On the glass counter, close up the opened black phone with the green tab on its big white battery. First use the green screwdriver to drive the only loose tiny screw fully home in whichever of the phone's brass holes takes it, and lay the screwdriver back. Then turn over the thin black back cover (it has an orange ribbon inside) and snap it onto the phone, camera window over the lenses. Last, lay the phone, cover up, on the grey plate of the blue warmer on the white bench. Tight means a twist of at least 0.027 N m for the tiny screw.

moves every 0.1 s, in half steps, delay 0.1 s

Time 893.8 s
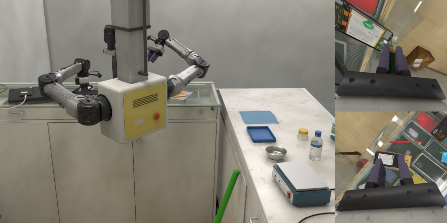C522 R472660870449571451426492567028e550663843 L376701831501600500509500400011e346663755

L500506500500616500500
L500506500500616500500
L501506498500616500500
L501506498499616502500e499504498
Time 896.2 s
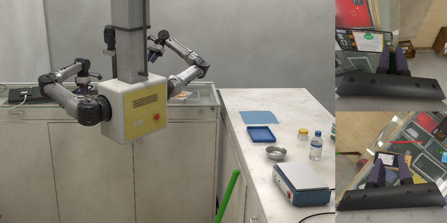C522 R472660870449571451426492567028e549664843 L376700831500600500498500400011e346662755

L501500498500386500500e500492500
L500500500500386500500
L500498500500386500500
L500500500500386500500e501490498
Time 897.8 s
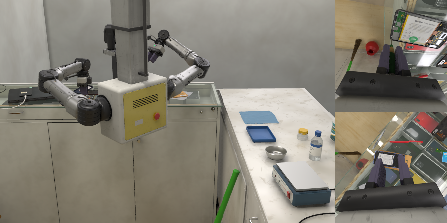C522 R472660870449571451426492567028e550664843 L376700831500600500489500599011e347655755

L499500502500386500500
L500500500500394500500
L500502500500430500500
hold
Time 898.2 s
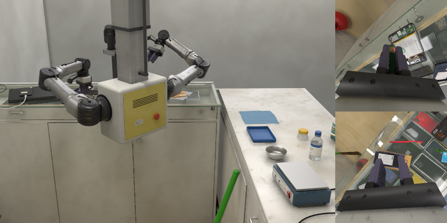C522 R472660870449571451426492567028e550664843 L376700831500600500430500572011e348654755

hold
L500502500
hold
L500504500
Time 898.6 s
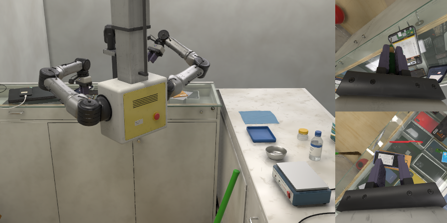C522 R472660870449571451426492567028e550664843 L376701831500600500427500568011e348654755

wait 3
L500504500
L501506498500508500500
L501506498500544500500
L501506498500586500500e498506499
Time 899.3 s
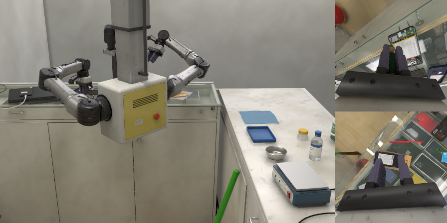C522 R472660870449571451426492567028e550664843 L376701831500600500430500572011e347654755

L501506498500610500500
L501506498500616500500
L500506500500616500500
L500506500500614500500e498514501
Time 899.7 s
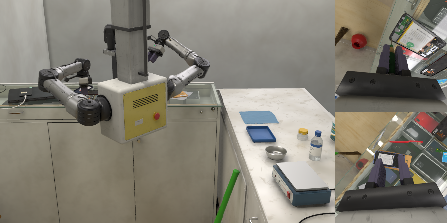C522 R472660870449571451426492567028e550664843 L376701831500600500499500600011e347657755

L501506498500614500500
L501506498500616500500e498506499
L501506498500616500500
L500506500500616500500
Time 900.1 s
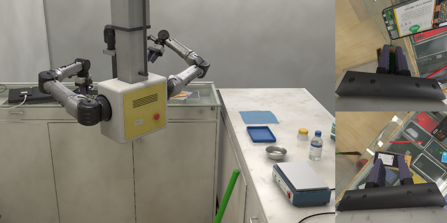C522 R472660870449571451426492567028e550664843 L376701831500600500572500569011e346658755

L500506500500614500500
L500506500500614500500e499508502
L500506500500616500500
L501506498500616500500
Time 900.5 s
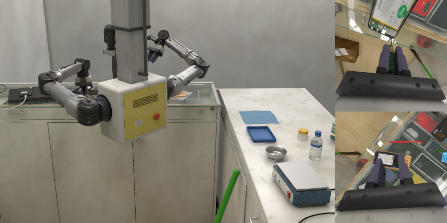C522 R472660870449571451426492567028e550664843 L376701831500600500600500495011e346660755

L501506498500616500500
L500506500500616500500e499504498
L500506500500616500500
L500506500500616500500
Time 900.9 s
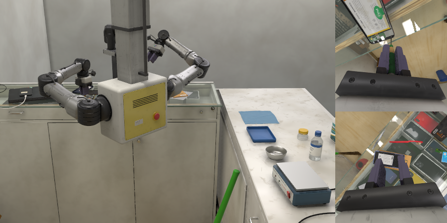C522 R472660870449571451426492567028e550664843 L376701831500600500565500424011e346661755

L500506500500614500500
L501506498500614500500e499508502
L501506498500616500500
L500506500500616500500
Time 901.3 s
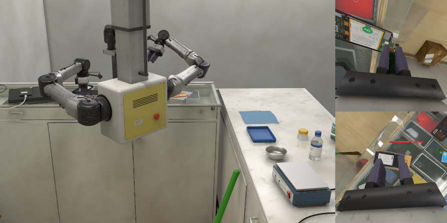C522 R472660870449571451426492567028e550664843 L376701831500600500499500400011e346663755

L500506500500616500500e500504500
L501506498500616500500
L501506498500616500500
L500506500500614500500
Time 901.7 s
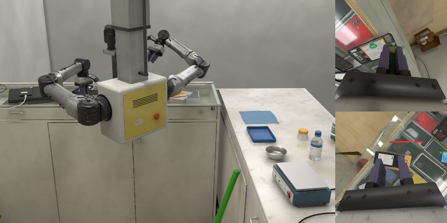C522 R472660870449571451426492567028e550664843 L376701831500600500426500432011e346663755

L500506500500614500500e500504500
L501506498500608500500
L501506498500570500500
L501506498500530500500
